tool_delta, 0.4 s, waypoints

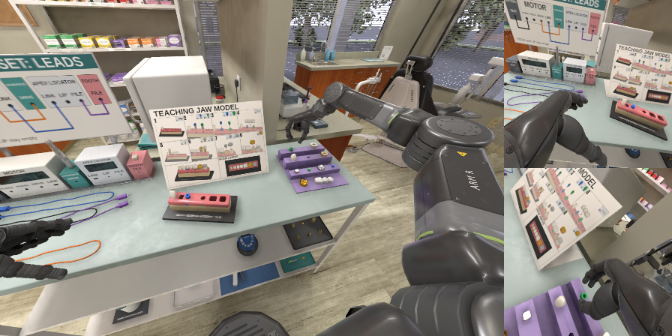R 189 377 615, -4 100 -4, -76 0 64, 30, tips 15 25 124, 24 69 126, 7 69 125, -10 40 66, -21 39 60. L -370 339 145, 57 71 41, 58 0 -81, 96, tips 15 12 123, 21 -106 124, 4 -106 125, -13 -107 122, -28 -104 102. Base. Head -21 39. Camera 511, 1 66 75, 100 -1 0

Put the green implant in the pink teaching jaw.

R468519533501494487501t501499500i500500500m500500501r500500500l500500500 L499500500500500500500 B500500500
